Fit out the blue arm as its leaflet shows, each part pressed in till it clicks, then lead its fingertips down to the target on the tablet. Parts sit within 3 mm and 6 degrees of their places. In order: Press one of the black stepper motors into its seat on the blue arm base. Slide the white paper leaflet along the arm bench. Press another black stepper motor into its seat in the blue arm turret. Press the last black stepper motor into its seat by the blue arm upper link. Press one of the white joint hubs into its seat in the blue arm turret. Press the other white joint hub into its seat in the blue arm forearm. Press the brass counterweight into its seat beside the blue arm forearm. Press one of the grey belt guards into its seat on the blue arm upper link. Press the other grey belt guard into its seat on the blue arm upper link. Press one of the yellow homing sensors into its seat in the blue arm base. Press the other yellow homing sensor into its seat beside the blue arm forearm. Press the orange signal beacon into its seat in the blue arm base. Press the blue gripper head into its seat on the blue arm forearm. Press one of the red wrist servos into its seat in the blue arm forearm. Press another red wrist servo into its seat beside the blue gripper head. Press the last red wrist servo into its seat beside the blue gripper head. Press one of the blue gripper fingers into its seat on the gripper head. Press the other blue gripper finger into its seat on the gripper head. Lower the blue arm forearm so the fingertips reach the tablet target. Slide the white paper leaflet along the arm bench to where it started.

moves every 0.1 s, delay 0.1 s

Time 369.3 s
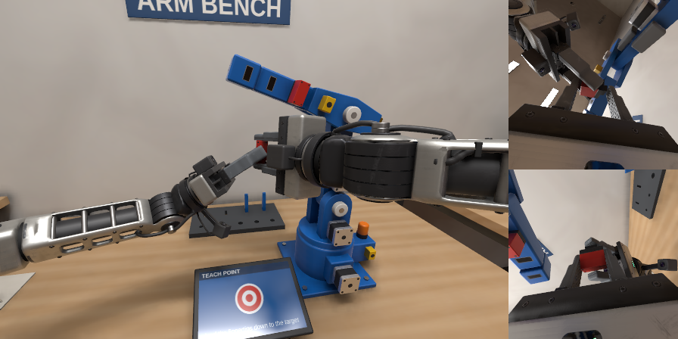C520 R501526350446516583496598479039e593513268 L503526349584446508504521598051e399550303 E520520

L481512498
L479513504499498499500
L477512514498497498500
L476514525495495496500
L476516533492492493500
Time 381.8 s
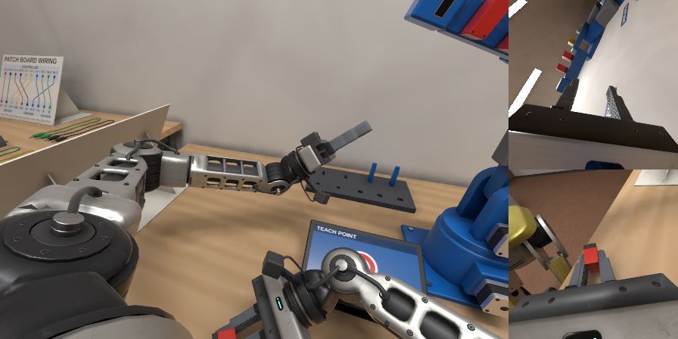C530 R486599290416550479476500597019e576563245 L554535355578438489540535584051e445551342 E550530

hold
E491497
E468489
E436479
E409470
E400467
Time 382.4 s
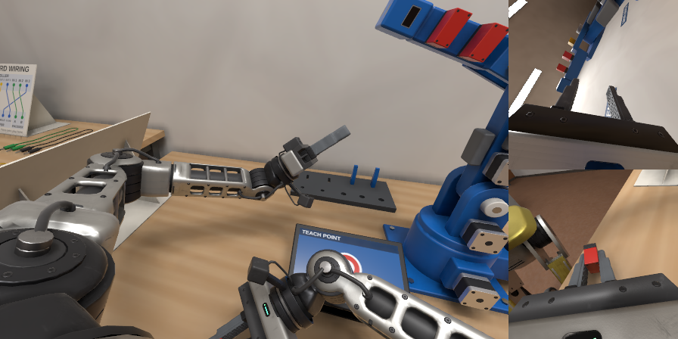C528 R479600288419550470466500594019e574564253 L540536360579438497531535588051e433552335 E544528

E413471
E443481
hold
hold
hold
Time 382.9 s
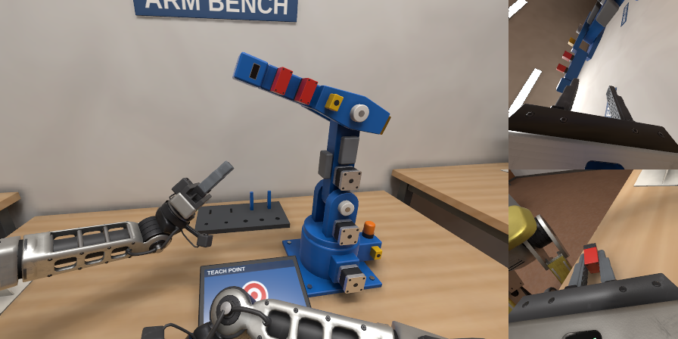C520 R457603275437550441431500573019e558567279 L485539365573438528494535593051e396555300 E521520

hold
hold
hold
R502492503503502498500
R504484507506505496500
R508474514512510493500
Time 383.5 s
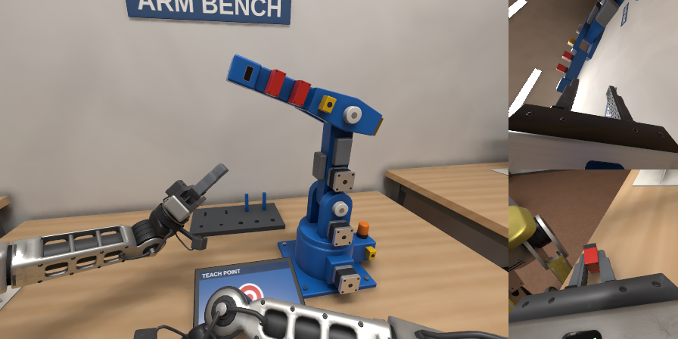C520 R457601275437553443432499573019e558565280 L484539365573438529493535593051e395555298 E520520

R512467523518515492500
R516458530521521493500
R518452534520525496500e528425497
R518448536517527500500
R518447536514527503500
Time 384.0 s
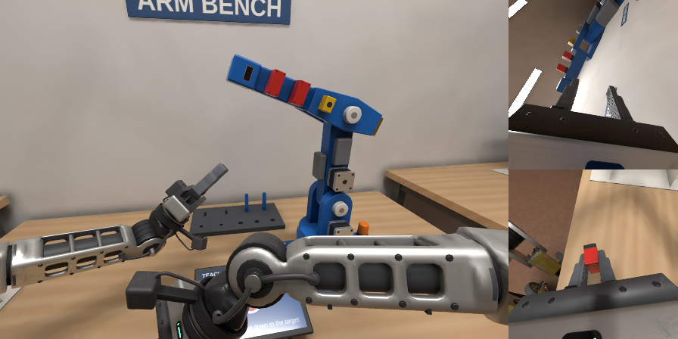C520 R465580290432572487461478589019e571536283 L483539365573438529493535593051e395555298 E520520

R518448534511527507500
R517450532508525509500
R515454529504523511500
R514456528502522512500
R514459526501521513500
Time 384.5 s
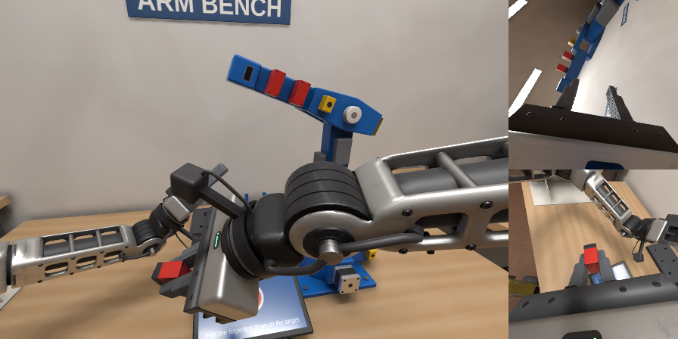C520 R473554307426560531508462592019e581506271 L483539365573438529493535593051e395555298 E520520

R514460525499520514500e508482483
R516457527497522516500
R518452530495524518500
R519451532493526520500
R519451532491526521500e503499497
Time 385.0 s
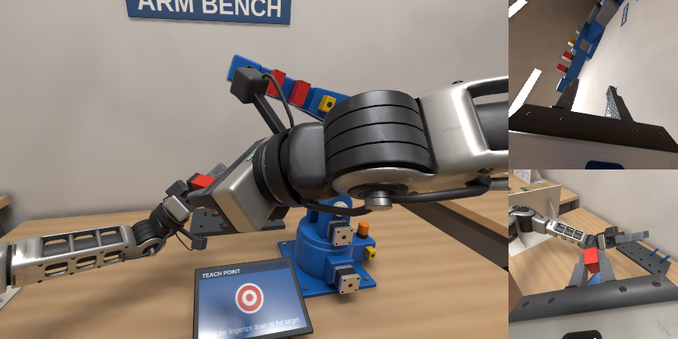C520 R482530321430542559553475581019e587499263 L483539365573438529493535593051e395555298 E520520

R520452532489526520500
R520454531488526520500
R519457530487526519500
R518460530486526517500
R516465527485524514500
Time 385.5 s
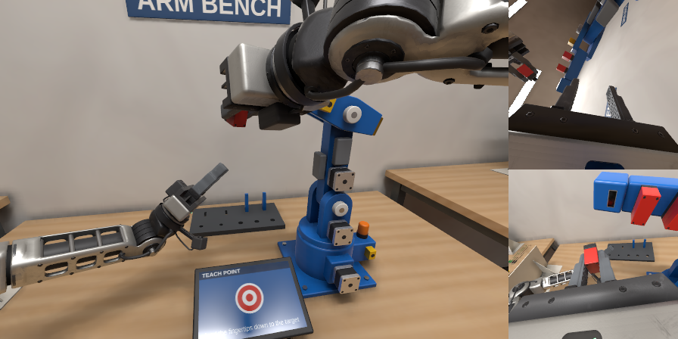C520 R492506338451535580587516547019e585496262 L483539365573438529493535593051e395555298 E520520

R513473524486520510500
R509482518489513506500
R504490513493507503500
R502495507497503501500
hold
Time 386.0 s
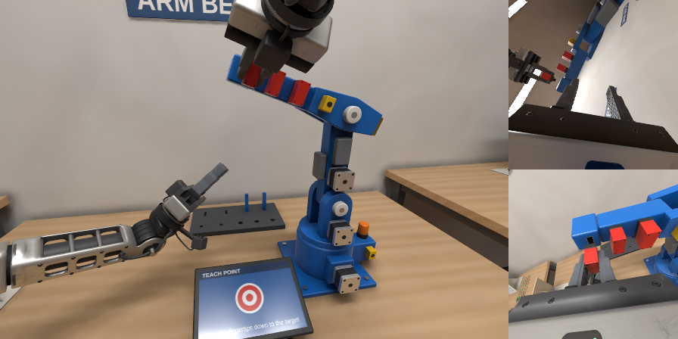C520 R497495348467546582592535517019e573491264 L483539365573438529493535593051e395555298 E520520

hold
hold
R500500501
R499500503
R498501505
R498501506
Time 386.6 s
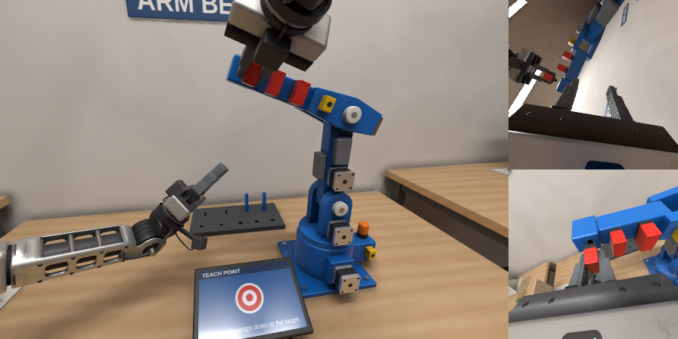C520 R497495349467546582592534517019e572491265 L483539365573438529493535593051e395555298 E520520

R499500505
R499499505
R499500505
R499500505
R500500504
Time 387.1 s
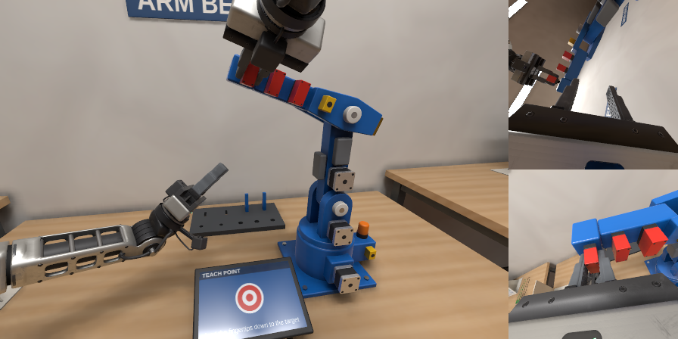C520 R496495352467546582592534517019e570492266 L484539365573438529493535593051e395555298 E520520

R500500504
R500500503
hold
hold
R499500506
R499500509
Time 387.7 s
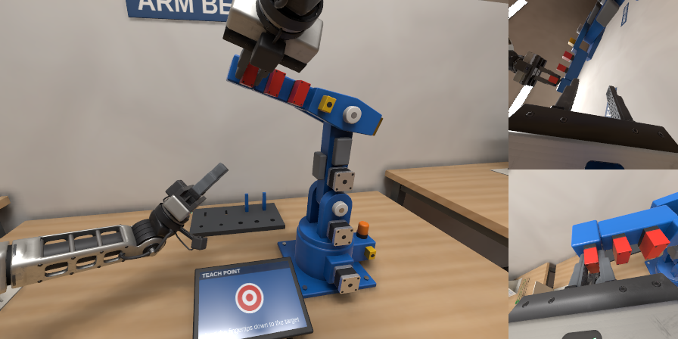C520 R496495353467547582592534517019e568493267 L483539365573438529493535593051e395555298 E520520

R499501512
R499501513
R500501510
R501502506502500500500
R501502505
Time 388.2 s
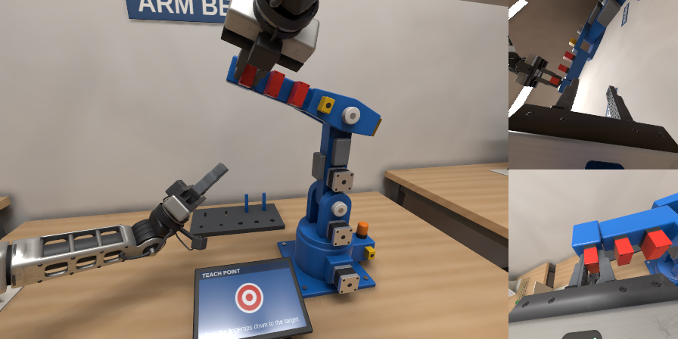C519 R495495354468548582592534516019e567493268 L483539365573438529493535593051e395555299 E520520

R501501505
hold
hold
R501501502
R502501499
hold
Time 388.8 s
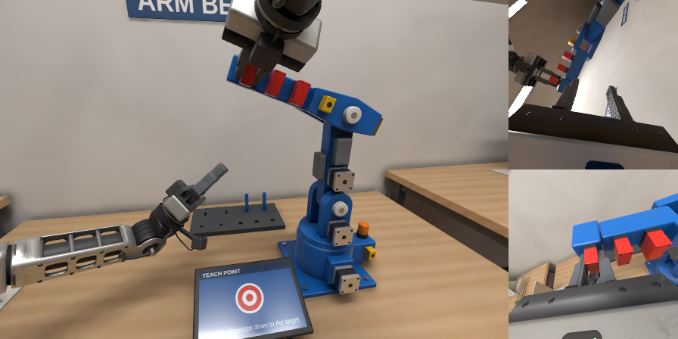C520 R496495354468547582592534517019e568493267 L483539365573438529493535593051e395555299 E520520

hold
hold
R501501500499500500510
R501501500499500500507
hold
hold
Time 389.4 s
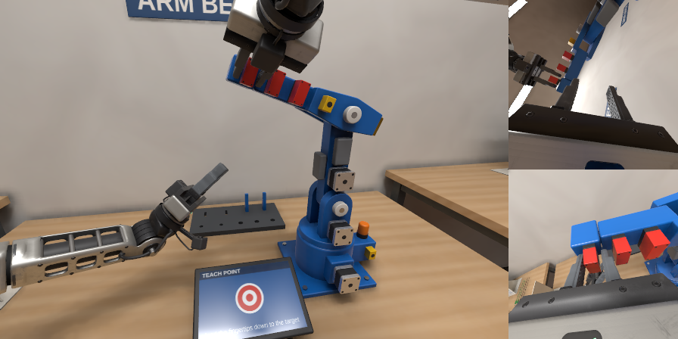C520 R496495353467547582592534517026e569493267 L483539365573438529493535593051e395555298 E520520

R501498495 L502500501497501499500
R503497487e507492491 L506501502493501497500
R505496481 L513502502487502495500
R505495477 L519504503480504493500
R511494475500501500500 L525507504475506491500
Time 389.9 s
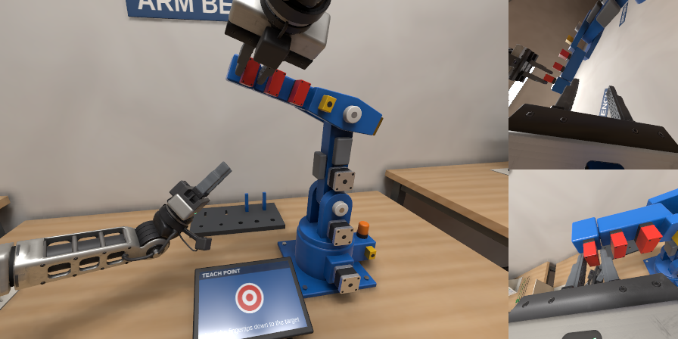C520 R498494349467547582592534517026e572490264 L486539365571438534496545589051e396556299 E520520

R521491472499502499500 L529510503472508491500
R532490472498503499500 L533512500470509491500
R541490475497504500500 L535513497469510491500
R541492480497504500500 L538514493469511492500
R531494485497503501500 L539515490469512493500e516506510
